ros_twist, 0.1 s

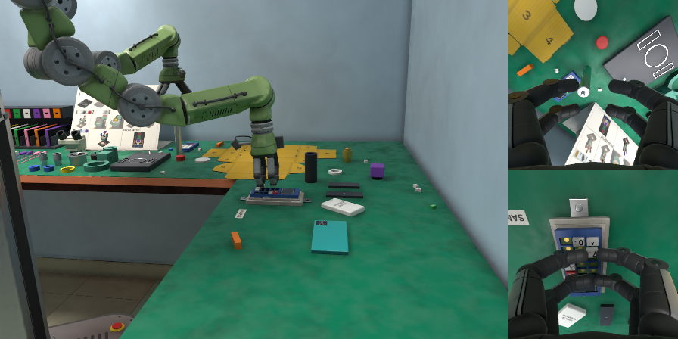R 594 -179 37, 7 -4 -100, 49 87 0, 9, tips 18 -13 131, 18 12 131, -18 6 130, -18 -6 130. L 448 432 200, 0 0 -100, -94 -35 0, 34, tips 18 25 130, 18 -25 131, -18 -25 130, -18 25 131. Base. Camera 191 -1222 398, 32 91 -27, 94 -34 -3

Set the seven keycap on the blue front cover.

right_twist: {linear: {x: -0.006, y: 0.003, z: -0.021}, angular: {x: 0.00, y: 0.00, z: 0.00}}
right_gripper: {position: 0.000}
right_thumb: {thumb_x: 0.000, thumb_y: 0.000, thumb_z: 0.000}
right_index: {index_x: 0.000, index_y: 0.000, index_z: 0.000}
right_middle: {middle_x: 0.000, middle_y: 0.000, middle_z: 0.000}
right_ring: {ring_x: 0.000, ring_y: 0.000, ring_z: 0.000}
left_twist: {linear: {x: 0.000, y: 0.000, z: 0.000}, angular: {x: 0.00, y: 0.00, z: 0.00}}
left_gripper: {position: 0.034}
left_thumb: {thumb_x: 0.000, thumb_y: 0.000, thumb_z: 0.000}
left_index: {index_x: 0.000, index_y: 0.000, index_z: 0.000}
left_middle: {middle_x: 0.000, middle_y: 0.000, middle_z: 0.000}
left_ring: {ring_x: 0.000, ring_y: 0.000, ring_z: 0.000}
cmd_vel: {linear: {x: 0.000, y: 0.000}, angular: {z: 0.00}}
